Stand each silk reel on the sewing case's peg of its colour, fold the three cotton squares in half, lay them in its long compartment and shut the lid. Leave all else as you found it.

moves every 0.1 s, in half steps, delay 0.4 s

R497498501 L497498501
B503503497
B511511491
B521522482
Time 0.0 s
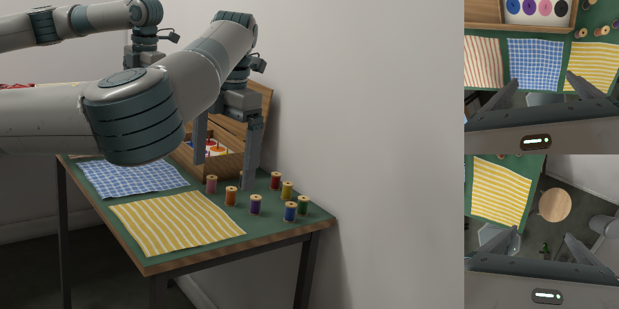C522 R501601476500600500568500427128e472548397 L447609582500600500568500427128e371560617

B530532475
B536538470
R496496503 B540541467
B540541466
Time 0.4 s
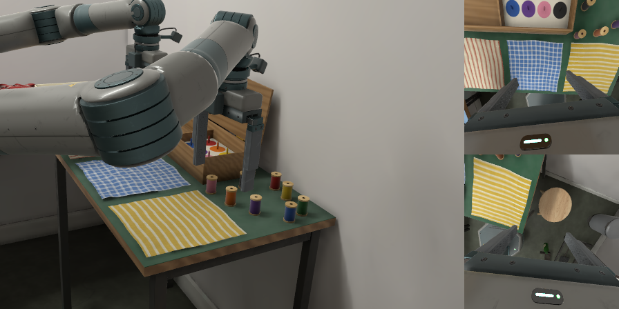C522 R501601477500600501566501425128e470548400 L450608585500600501566501425128e375560623

B537538469
B531531474
B522523480
B512513489
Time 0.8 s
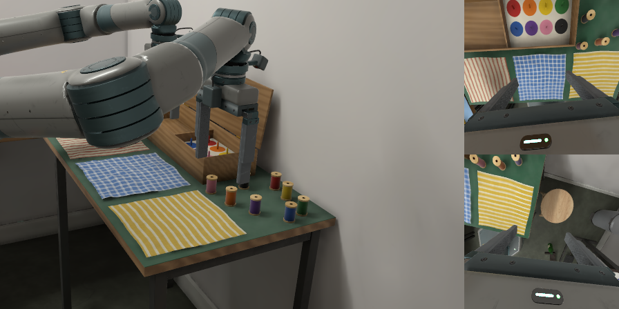C522 R500601486500600500558500419128e462548411 L460609598500600500559500419128e389560642

hold
hold
hold
hold
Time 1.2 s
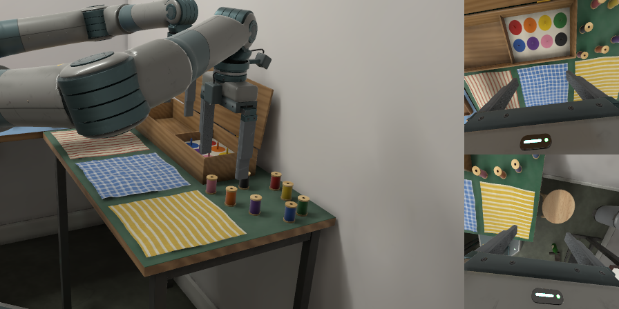C522 R501601490500600500553500415128e457548417 L467609605500600500553500415128e400560652

hold
hold
hold
hold
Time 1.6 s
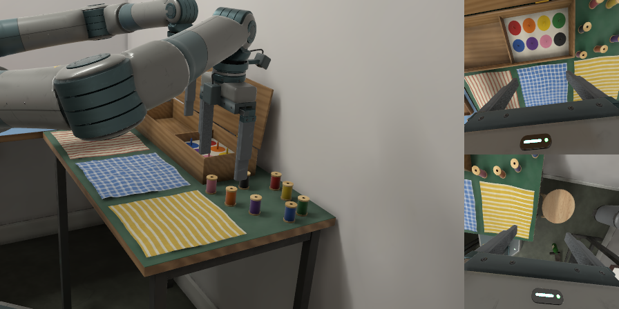C522 R501601489500600500553500415128e457548417 L467609603500600500553500415128e400560652

R499498508 L492498504500502500500
R503500520501500498494 L488498510500506500494e490490509
R510502538501500496500 L480500520500510500500e482490519
R515504552504500495487 L471498528500514500490e476482525
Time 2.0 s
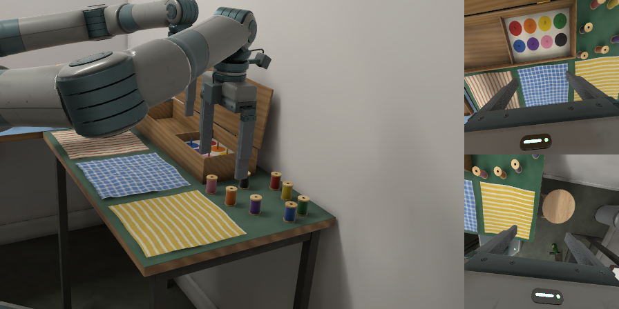C522 R501601490500600500553500415128e458548418 L467609604500600500553500415128e400560653

R522506570505500493500 L462498535500520500500e468492535
R526506586505500491493 L453498541500524500492e462496541
R530508598506500489500 L449498545500526500500
R533508603507500488492 L446498550500528500493
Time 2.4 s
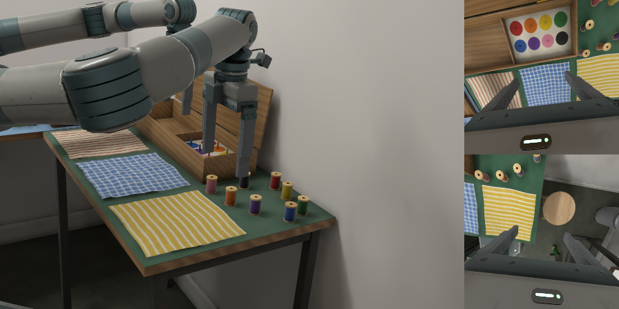C522 R503602495501600501553500415115e460546421 L464609607500600500549500413116e397558656

R534510606509500488500 L446498550500530500500
R534508606509500488493e535476579 L444498550500530500493e445500546
R534510606509500488500e532478582 L444500550500530500500e446496544
R534508606507500488492e531482584 L443498552499530502493e445498542
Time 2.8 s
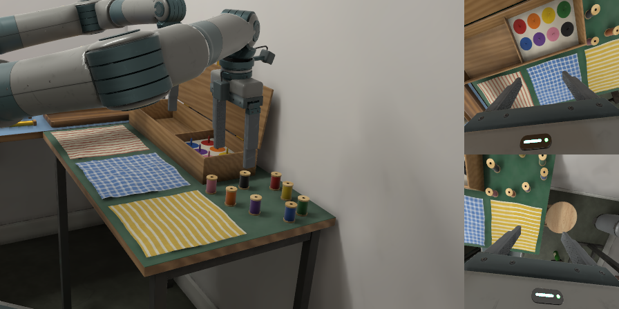C522 R508604512507600504553500415100e466541433 L456609615500600500534500406101e389558664

R534510606509502488500e531490586 L443500552499530502500
R534508606509502488492e528492587 L445498552499528502493
R535510604509500488500e526496588 L446500550500528500500
R535508604507500488491e522496591 L446498549500528500491
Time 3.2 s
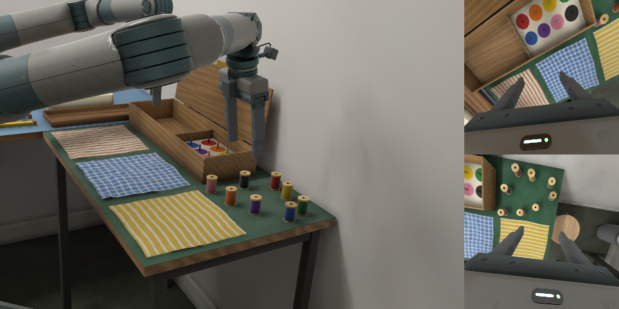C522 R515606531513599508553500415085e472537447 L446609624500600500516500401087e378557673

R534508606507500488500 L453498542500526500500
R534510606509500488490 L459498538500522500491
R535520602509500488500 L456500539500524500500e453502523
R536534594508500490500 L449500545500526500497e437484526
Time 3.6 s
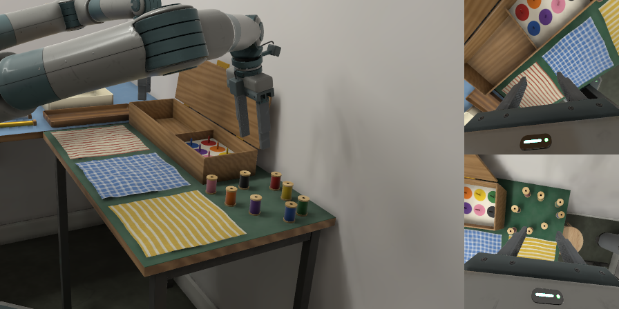C522 R522608550520597512553500415068e476535463 L437609633500600500497500400071e368559680

R535552581505500491500 L443500552500530500500e430488528
R534568565505500493495 L440500555500530500500e431498526
R531582543 L440500553502530501500
R527586527501500496500 L443500552502530501495
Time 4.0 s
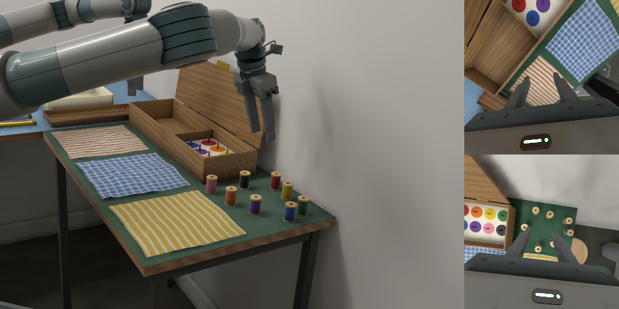C522 R528612569526595516553500415058e479537479 L429609641501600500482500402059e358559685

R521578514 L450500544499526502500
R516564508501500498497 L457500537499522502500
R511546504 L470500525500516500500
R508530503 L481500517
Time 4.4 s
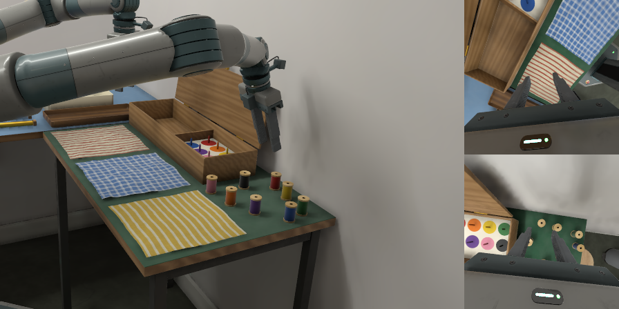C522 R534626579528594518553500415053e482545489 L419610651501600500463500407054e345559690

L492500505502504501500
hold
L498498499
L498498499500500500500
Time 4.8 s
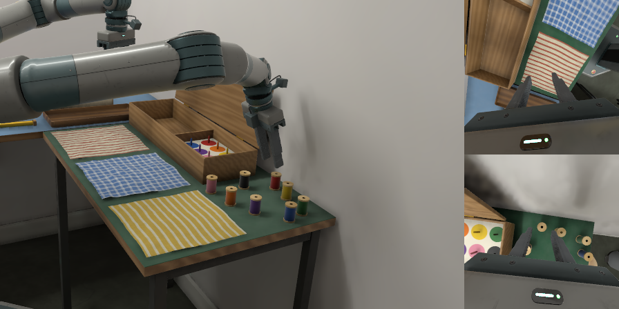C522 R537636580529594518553500415050e484551492 L413610656501600500453500412054e337561692

hold
hold
L499498497
R497498497 L497496497
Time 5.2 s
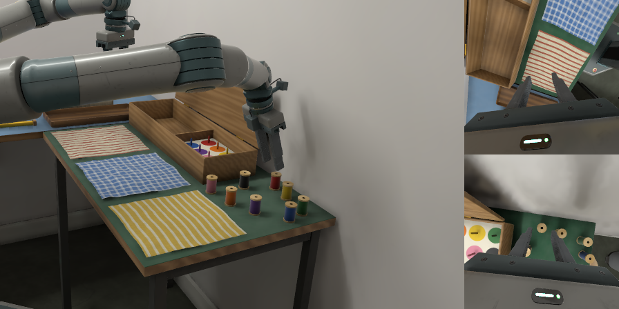C522 R537636580529594518553500415050e484551492 L413610657500600500453500412054e337561692

L498496495
R497496497
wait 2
R498498499
hold
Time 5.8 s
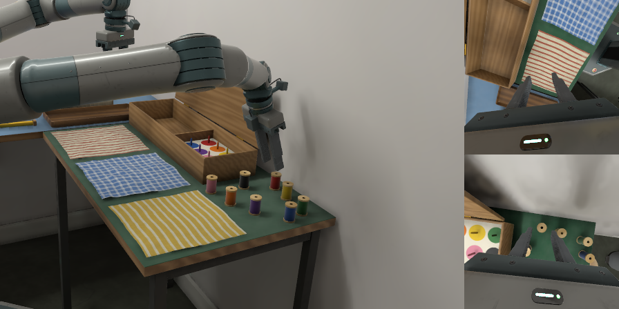C522 R537636580529594518553500415050e484551492 L412610656500600500453500412054e337561692

R498502499
R500506500
R504516501
R509526505
R511536506e502520524 L498498499
R514544507e503528527
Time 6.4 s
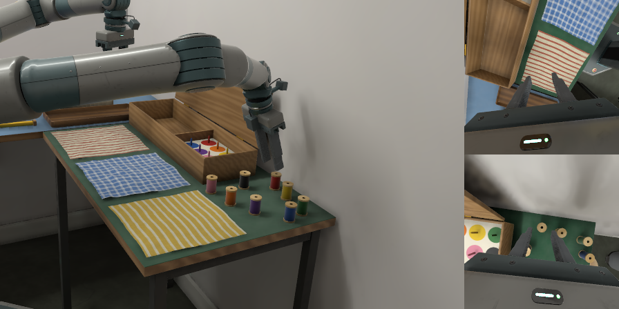C522 R537637580529594518553500415050e484551492 L412610656500600500453500412054e337561692

R514544507
R512542507
R511532506
R507522505
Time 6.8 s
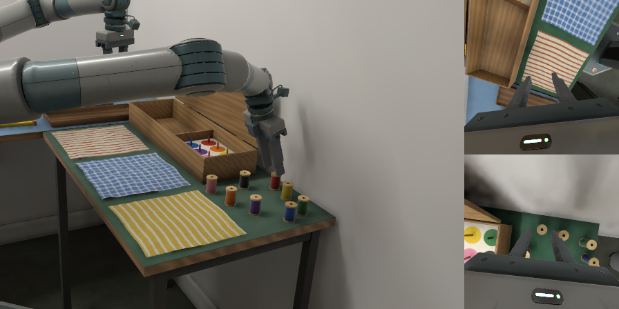C522 R539643581529594518553500415050e484554495 L412610656500600500453500412054e337561692

R504512501
hold
hold
hold
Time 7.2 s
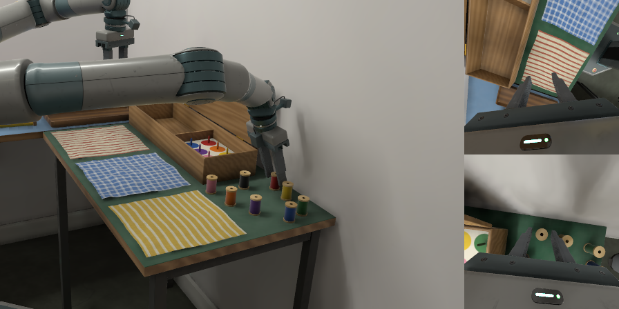C522 R541650583529594518553500415050e485559498 L412610657500600500453500412054e337561692

R498498499500500500497
hold
hold
R499498497501500498497
hold
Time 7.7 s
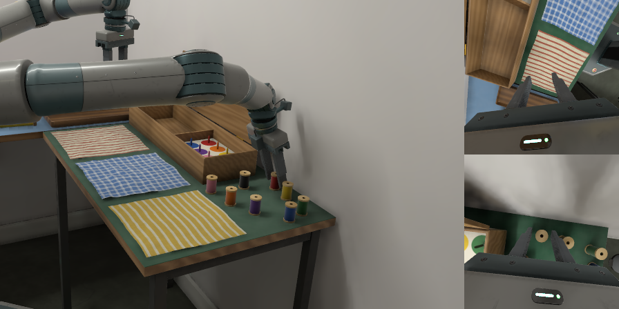C522 R541650583529594518553500415048e485560498 L412610656500600500453500412054e337561692

R499498497500500500497
hold
R498498499500500500497
hold
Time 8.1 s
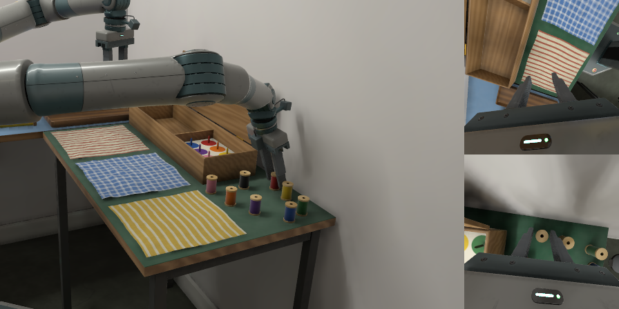C522 R541650583529594518553500415044e485560498 L412610657500600500453500412054e337561692

R498496499500500500497
hold
R498498499500500500497
hold
